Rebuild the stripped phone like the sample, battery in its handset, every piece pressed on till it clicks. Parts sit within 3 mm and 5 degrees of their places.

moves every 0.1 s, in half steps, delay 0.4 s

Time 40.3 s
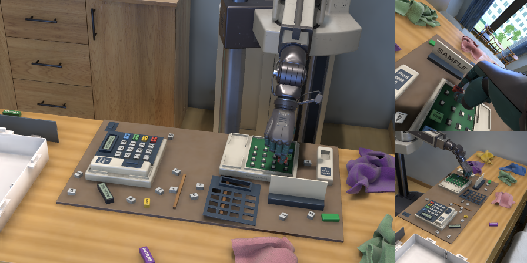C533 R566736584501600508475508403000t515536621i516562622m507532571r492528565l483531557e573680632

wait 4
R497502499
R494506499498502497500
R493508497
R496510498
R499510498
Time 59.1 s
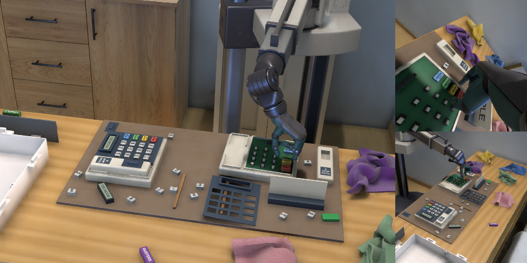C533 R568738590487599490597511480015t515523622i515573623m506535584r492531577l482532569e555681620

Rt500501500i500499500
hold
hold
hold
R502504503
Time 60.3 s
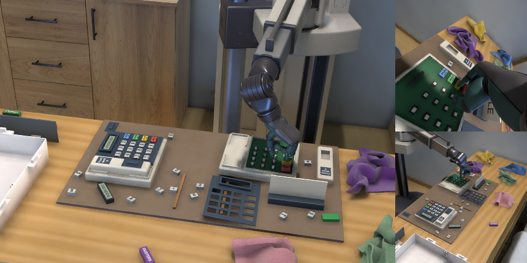C533 R564740592487599503597513480010t515527621i515568623m506536587r492532578l482532570e552682615

hold
hold
R499500498i500501500
R499494498
R498492494
R501492490
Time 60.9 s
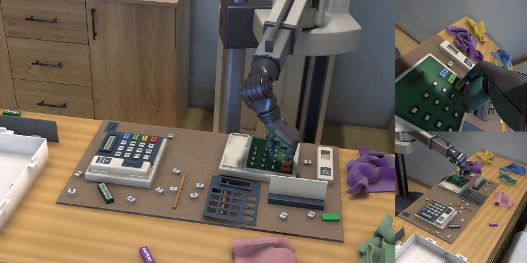C533 R564740592487599503597513480010t515527621i515568623m506536587r492532578l482532570e551683615

hold
R501498497
hold
Ri500499500
hold
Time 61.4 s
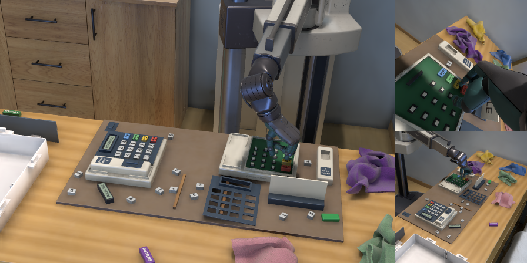C533 R564738591487599503597513480010t515527622i515568623m506536587r492532578l482532570e551681614

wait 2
R499506498
R499512498501500502500i500501500
R499514498
R499512498
R499516498
R499520498
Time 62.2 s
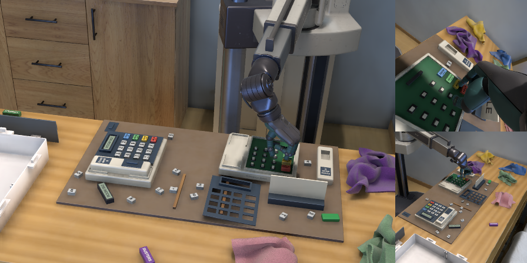C533 R564739591486599503597514480010t515527622i515568623m506536587r492532578l482532570e552682614

hold
hold
Ri499504500
hold
R494516499i499505501
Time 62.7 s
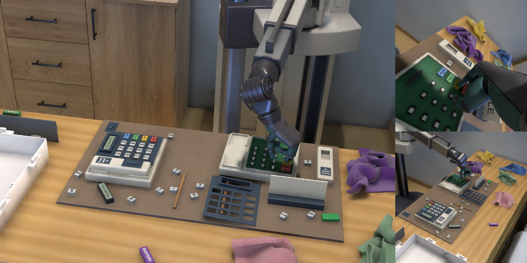C533 R565740590487599503597513480009t515527622i515566622m506536587r492532578l482532570e552683614

R494506499
R494496499i499505501
R497486499i499505500
R501472497499502503500t500498500i500504500
R506458484498512501500t500497500i500502500
R513450468499524498500i500501500
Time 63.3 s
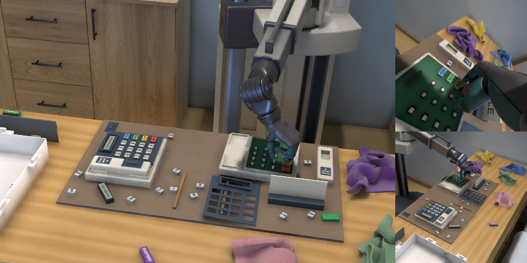C533 R564740591487599503597513480009t515527622i515567623m506536587r492532578l482532570e551683614

R519454441500546496500
R523462417500566496500
R519474407497574495500
R514484406495578496500
R504492410493580497500
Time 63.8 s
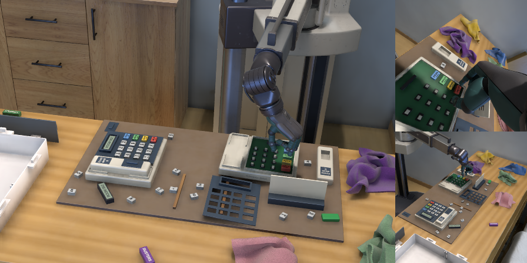C533 R565732587487599504595514471014t515525622i515572623m506536587r492532578l482532570e553676613

R497496412492580498500
R489500419492580498500
R483504428492578498500
R479508440491578501500
R475514449492578503500
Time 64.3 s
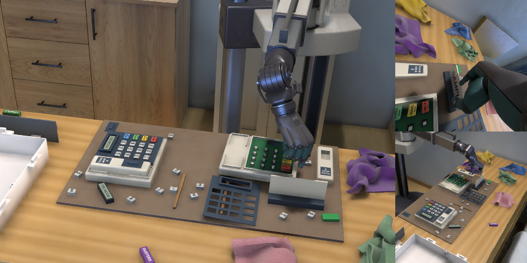C533 R570725564495600509557510418014t515524622i515571623m506536587r492532578l482532570e560671605

R473522460492576503500
R473532472494572502500
R477546482495560503500
R482556490496544505500
R489554498498526504500
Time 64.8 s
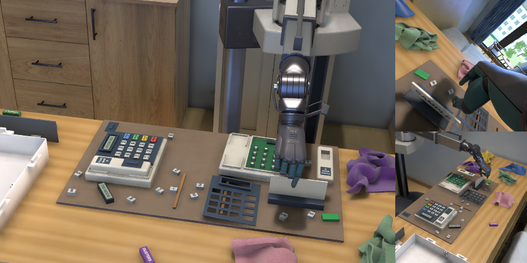C533 R565726546501600504488504401014t515524622i515571623m506536587r492532578l482532570e569673597

R496540500
R500522500501502502500
R500508500
hold
hold
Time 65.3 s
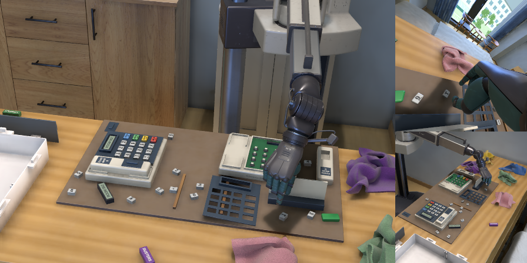C533 R560739542500600500443500418014t515524622i515571623m506536587r492532578l482532570e576686592

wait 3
R504512495499502498500
R507522493
R507530493
R507532496
R503532498
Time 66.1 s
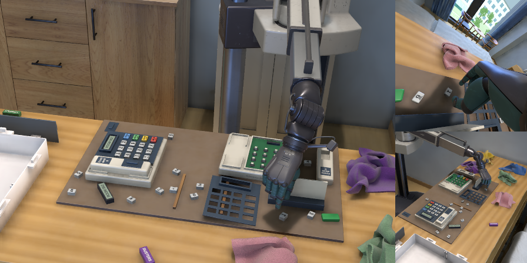C533 R560741542499600500443500418014t515524622i515571623m506536587r492532578l482532570e576686591

R502528499502502499500t500501500i500499500
R499518498t500504501i500495500
R499510498500500500500
Rt500504500i500495499
Rt500505500i501495500
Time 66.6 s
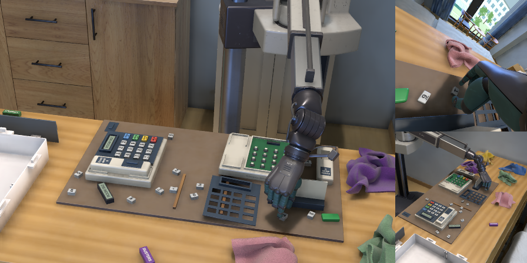C533 R562748541500600500442500418014t515524622i515571623m506536587r492532578l482532570e578693590

Rt500505500
Rt500505500i500499500
Rt500502499i500501500m500500499
Rt500506497i500496499m500500498r500499498l501500499
Rt501509496i501490498m501498496r500499496l501499496
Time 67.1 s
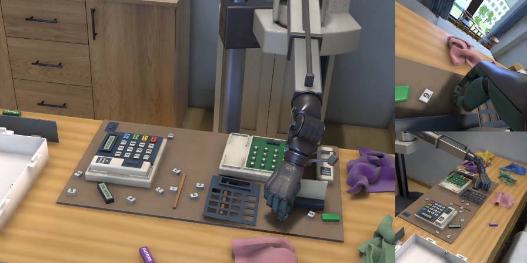C533 R562751541500600500442500419006t515529622i515565622m506536587r492532578l482532570e578695590

Rt501510497i502488498m501498496l502499496
Rm500498496r500499496l502499496
Rt501510497m500498496r500499496l502500496
R500496500t501513496i501489497m500498496r500499496l501499496
R500482500m500499496r500499496l501499496
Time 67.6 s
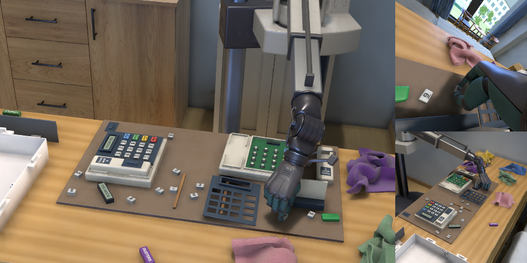C533 R562751541500600500442500419002t515532621i515565622m506536585r492531577l482532569e578695590

R498464501t502513496m500499496r500499496l500499496
R496436505500504500500m500499496r500499496
R491416515502510499500m500499496r500499496
R481408541502522499500m500499496r500499496l500501499
R468420570502538499500
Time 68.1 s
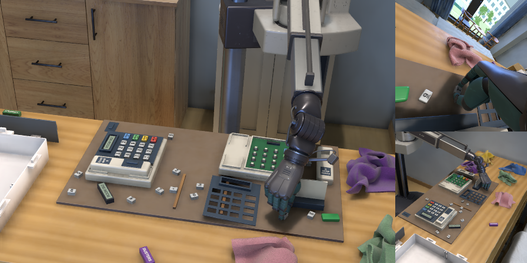C533 R562749541500600500442500419001t515532622i516563622m507532579r492529571l484530562e578694590

R463452595503550498500m500500497r500500497l500501499
R462482612504558495500
R465498621504560495500
R469504624503562498500m500501498r499501498
R475506625503562498500
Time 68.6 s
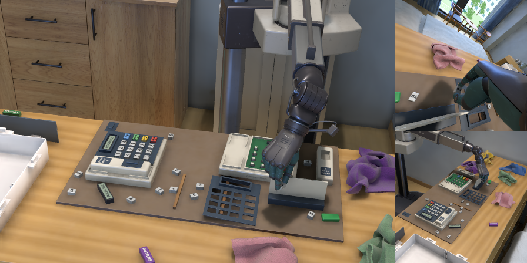C533 R558729550501600500429501430000t515532622i516563622m507531573r492528566l483530558e578676596

R482510625504562495500
R490518620504558495500
R496526609502554496500
R501536584503542498500
R504542562503532498500
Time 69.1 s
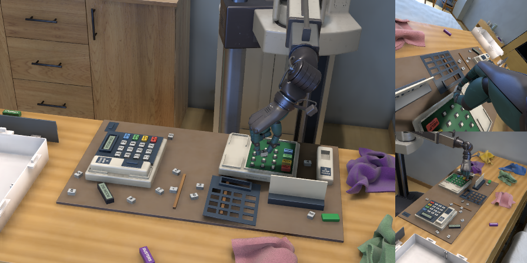C533 R549727582505600500403505477000t515532622i516563622m507532571r492529565l483531557e577673616

R503540534503518498500
R500534514502508499500
R499520503
hold
hold
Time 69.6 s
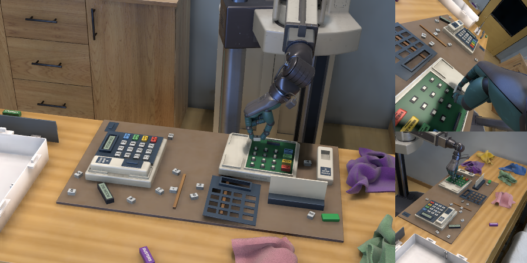C533 R549734607508600497402509520001t515532622i516563622m507533570r492529564l483531557e577678631

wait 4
R499502498
R501506502501502502500
R501508502502502503500
R502510499
R501512497
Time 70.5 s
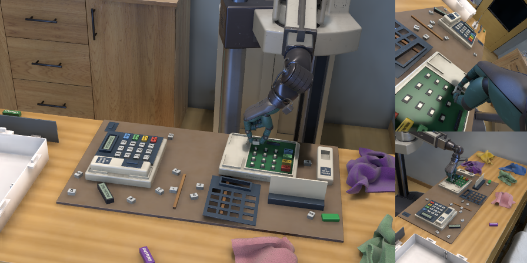C533 R549738609509600498403509523001t515532622i516563622m507533570r492529564l483531557e577682632

R500510500
R500508500
R499508498
R499508498
R499506498
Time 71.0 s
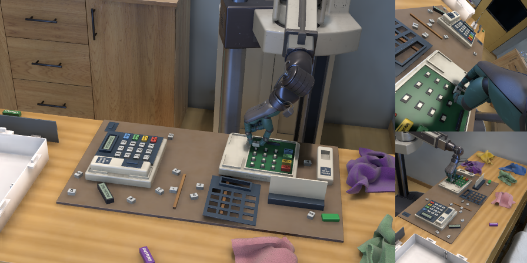C533 R549741610507600498403507524001t515532622i516563622m507533570r492529564l483531557e577684631

R501504497
hold
hold
R499502498t501510497i502490498
Rt501505499i501495499r500500499
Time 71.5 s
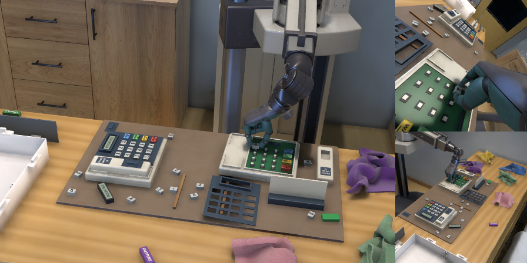C533 R549742610507600499403507524001t515532622i516563622m507533570r492529564l483531557e577685631

Rt500500499i500501500r500500499
Rt500499500r499500500
Ri500501500r499500500
Ri500502500r500500499
Rt500499499i499503500r500500499
Rt500498499i499504500
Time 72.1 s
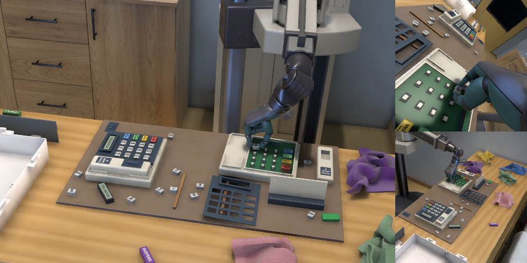C533 R549743610507600498403507524002t515531622i516564622m507533570r492529565l483531557e577685631

Ri499505501
Rt500499500
R497502499i500506501
R497500499t500495501i500505500m500501507r500500503l500500505
R499494498i500507500m500501506r500501507
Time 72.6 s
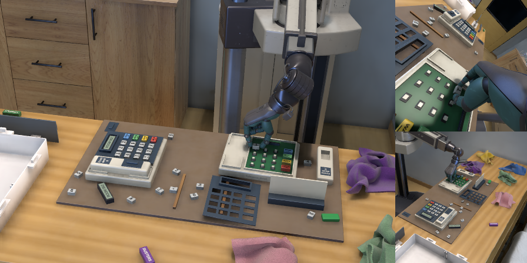C533 R549743610507600498403507524004t515529621i516565622m507533570r492529565l483531557e577685631

R502484499501500497500i500506499m500502511r500501505l500501510
R506474498500500496500t500502500i500497500m500502506r500501503l500501506
R519478497498502494500i500494500m499503505r500501503l500500503
R535492495498502489500i500494500m499501503r500501503l500501502
R530500495499500491500i500496500m500501503r499501503l500501502
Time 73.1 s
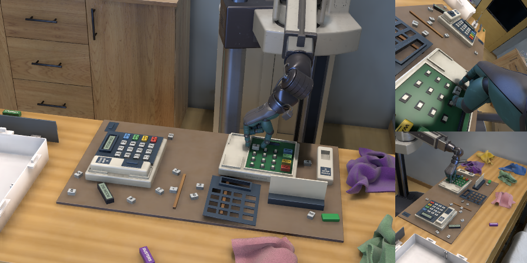C533 R549742610507600498403507524013t515525622i515573623m507533575r492529568l482531560e577685631

R514502496r499501503l500501502
R502502499499500498500m500501502r500501503l500501502
Rm500501503l500501502
R499500498m500500503l500500503
Rr500500501
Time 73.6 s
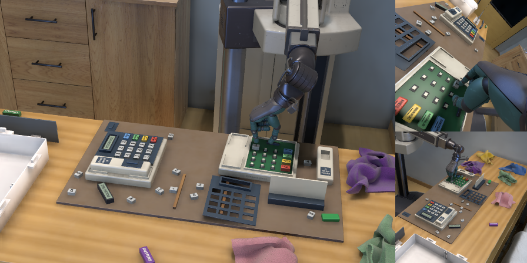C533 R555738609513599497404514525010t515527622i515569623m506536583r492531574l482532566e579681631

hold
hold
R499506498
R498510497
R498512497
R499512498
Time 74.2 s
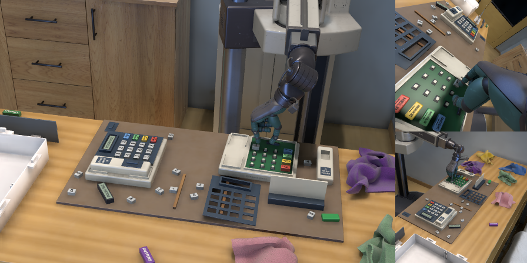C533 R555738609514599497404514525010t515527622i515568623m506536587r492531578l482532570e579681632

R502514499
R501518497500500500500
R501518497i499502500
hold
Ri499504500
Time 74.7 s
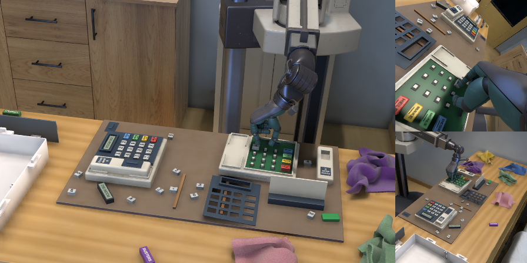C533 R555740609513599497404514525009t515527622i515566623m506536587r492531578l482532570e579682631

R503516498
R503514498i499505500
R503506498
R502496499i499505500
R500484500
R495474496499498498500t500499500i500503500
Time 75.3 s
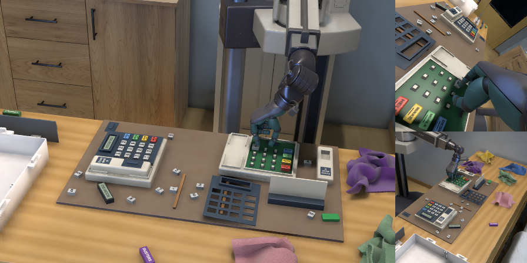C533 R554740609512599497404512525009t515527622i515566623m506536587r492531578l482532570e580683631

R480472480500490500500t500498500i501500500
R462474458501482502500
R437480434500470504500i500499500
R418488419500462507500
R408494411500458507500
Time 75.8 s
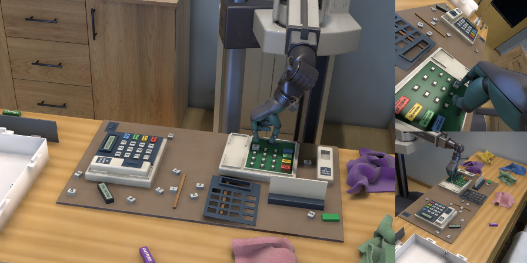C533 R554736608513599497404514523012t515527622i515571623m507536587r492531578l482532570e579680632

R403496407498456508500
R402500408498454508500
R400502409496454509500
R403508414496454509500
R408514421495456508500
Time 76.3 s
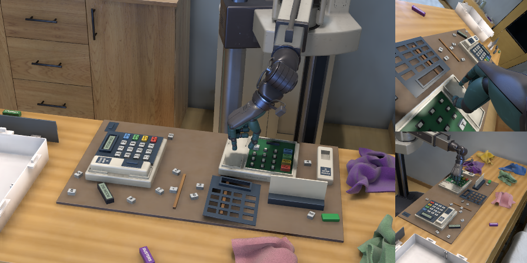C533 R534732589510600501401510492013t515525622i515570623m507536587r492531578l482532570e566677620

R424522437494464506500
R440526450494472506500
R462530470496482505500
R484530486497490502500
R497520495498496501500
